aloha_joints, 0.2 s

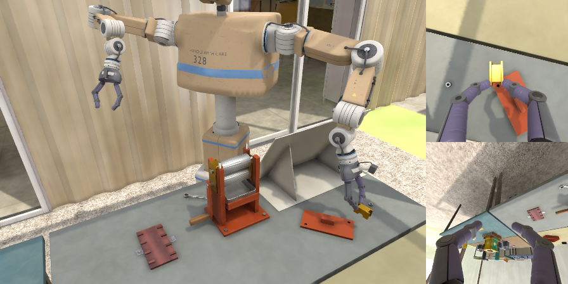R joints 127 64 -121 136 -65 -16 53, 400 -332 338, 53 7 -84, -24 97 -7, 54, tips 0 -35 146, 0 35 146. L joints 76 78 -118 92 -42 -28 -98, 302 621 95, 19 36 -91, 94 -35 6, 19, tips 0 17 145, 0 -18 146. Torso joints 636. Base. Camera 1208 592 788, -76 -42 -49, -46 89 -5
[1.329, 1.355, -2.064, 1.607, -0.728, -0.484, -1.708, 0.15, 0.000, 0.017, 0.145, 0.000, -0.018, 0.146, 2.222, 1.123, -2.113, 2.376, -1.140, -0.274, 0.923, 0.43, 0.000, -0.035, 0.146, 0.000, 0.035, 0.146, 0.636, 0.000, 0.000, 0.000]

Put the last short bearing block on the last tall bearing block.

[1.420, 1.385, -1.989, 1.807, -0.896, -0.555, -1.615, 0.03, 0.000, -0.013, 0.128, 0.000, 0.026, 0.116, 2.222, 1.123, -2.113, 2.375, -1.139, -0.274, 0.922, 0.43, 0.000, -0.035, 0.146, 0.000, 0.036, 0.146, 0.636, 0.000, 0.000, 0.000]
